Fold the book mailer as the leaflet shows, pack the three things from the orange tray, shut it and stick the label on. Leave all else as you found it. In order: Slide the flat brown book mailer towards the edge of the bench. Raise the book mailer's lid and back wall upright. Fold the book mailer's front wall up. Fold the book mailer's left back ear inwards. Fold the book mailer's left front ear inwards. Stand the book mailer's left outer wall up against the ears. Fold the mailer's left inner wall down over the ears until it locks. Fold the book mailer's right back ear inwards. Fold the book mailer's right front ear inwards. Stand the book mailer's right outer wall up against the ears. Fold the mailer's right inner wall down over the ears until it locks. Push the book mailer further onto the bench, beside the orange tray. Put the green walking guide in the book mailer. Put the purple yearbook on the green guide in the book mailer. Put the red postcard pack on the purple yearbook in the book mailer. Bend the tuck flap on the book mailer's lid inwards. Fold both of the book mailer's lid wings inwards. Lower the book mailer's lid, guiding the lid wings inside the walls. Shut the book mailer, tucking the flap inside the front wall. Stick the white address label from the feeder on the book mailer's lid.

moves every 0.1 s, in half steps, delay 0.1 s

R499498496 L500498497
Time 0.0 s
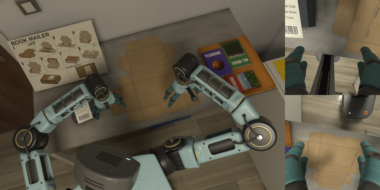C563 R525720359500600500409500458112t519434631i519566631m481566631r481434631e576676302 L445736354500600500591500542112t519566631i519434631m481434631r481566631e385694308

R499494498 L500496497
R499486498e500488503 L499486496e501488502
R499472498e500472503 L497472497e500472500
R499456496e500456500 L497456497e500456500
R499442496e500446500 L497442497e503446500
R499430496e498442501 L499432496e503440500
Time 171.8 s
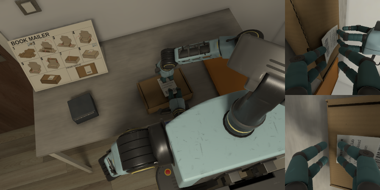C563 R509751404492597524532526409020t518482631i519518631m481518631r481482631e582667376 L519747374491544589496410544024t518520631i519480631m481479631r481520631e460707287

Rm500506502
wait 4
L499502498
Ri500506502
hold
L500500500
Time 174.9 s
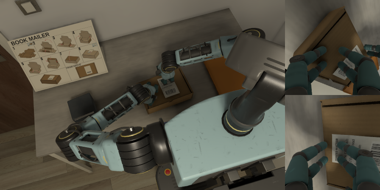C563 R510751400491596525532526409019t518482631i519518631m481519631r481482631e584667377 L493751377519588543536453580024t518520631i519480631m481480631r481520631e431681300

R532504438
R536504437
R535506435
R535504438i500505501
R527504442i500504501m500503501
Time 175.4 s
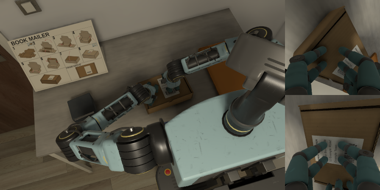C563 R516751388491596525532527409021t518482631i519519631m481520631r481482631e590667378 L493751377519588543536453580024t518520631i519480631m481480631r481520631e431681300

R506504454
R484504467i500503501
R470502498m500502501
R468502531i500503501m500502501 L500500497
R471502557i500502501
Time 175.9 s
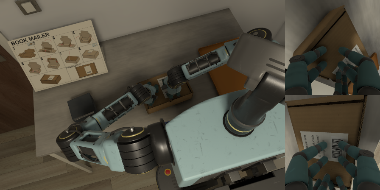C563 R515752382492597525532526409022t518482631i519520632m481520632r481482631e590668378 L493751376519588543536453580024t518520631i519480631m481480631r481520631e431681300

R474502570i500501500m500500501e473494496
R475502574i500499500
R476504576m500499500
R476504576
R477504570i500499500m500499500
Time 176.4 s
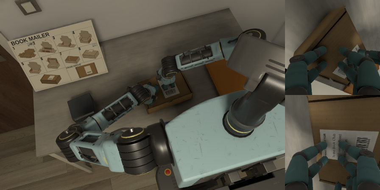C563 R509751395492597524532525409022t518482631i519520632m481519632r481482631e584667377 L493751376519588543536453580024t518520631i519480631m481480631r481520631e431681300

R485504551i500499500
Ri500499500
R499504514i500499500
Ri500499500
hold
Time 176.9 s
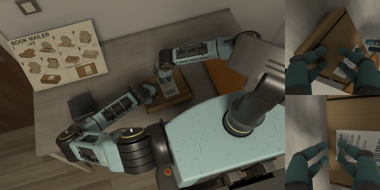C563 R506751403492597524532525409020t518482631i519518631m481518631r481482631e580668375 L493751376519588543536453580024t518520631i519480631m481480631r481520631e431681300

hold
R505480503 L503476500
R513456503t500494500i500506500m500506500r500494500 L497452500t500507500i500493500m500493500r500507500
R541440503504500502500t500482500i500518500m500519500r500482500 L474434493t500517500i500483500m500483500r500517500
R575438501504500502500t500482500i500518500r500482500 L446430484
R601442501507500502500t500488500e609454533 L427430480t500510500i500489500
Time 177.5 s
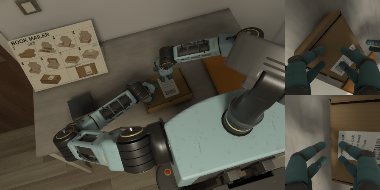C563 R508747404491596525532526409033t518475631i519524631m481525632r481476631e583665377 L491745377519588543536453580037t518527631i519474631m481474631r481526631e429678299

R612446502507500502500e611454526 L418430479
R615448502507500502500 L414432480
R615450502506500501500 L415436481
R615450502506500501500 L439454485
R611452503506500501500 L467472491
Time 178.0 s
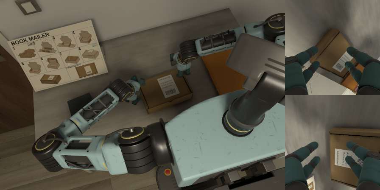C563 R529736405489595530531532411057t518463631i519536631m481537631r481463631e606656382 L475732373519588544536453580058t518537631i519463631m481463631r481536631e422664289

R581464501
R548480499
R520492499500500500500
L499500498
hold
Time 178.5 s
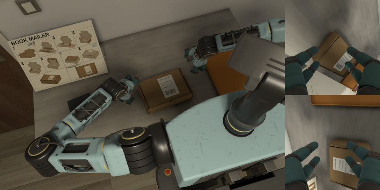C563 R543729405488594533531535411057t518463631i519536631m481537631r481463631e621652380 L471728372519588543536453580058t518537631i519463631m481463631r481537631e420660286

hold
hold
hold
hold
L505500496
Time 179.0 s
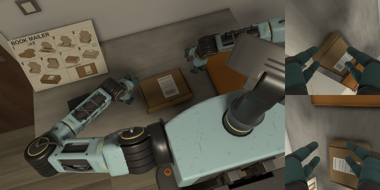C563 R543729405489594532531534411057t518463631i519536631m481537631r481463631e621652380 L471728372519588543536453580058t518537631i519463631m481463631r481537631e420660286

hold
hold
hold
hold
hold
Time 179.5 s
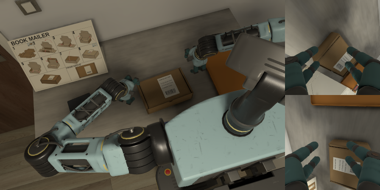C563 R543729405489594532531534411057t518463631i519536631m481537631r481463631e621652380 L471728372519588543536453580058t518537631i519463631m481463631r481537631e420660286

hold
hold
hold
hold
hold
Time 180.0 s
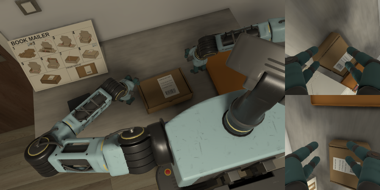C563 R543729405489594532531534411057t518463631i519536631m481537631r481463631e621652380 L471728372519588543536453580058t518537631i519463631m481463631r481537631e420660286

done
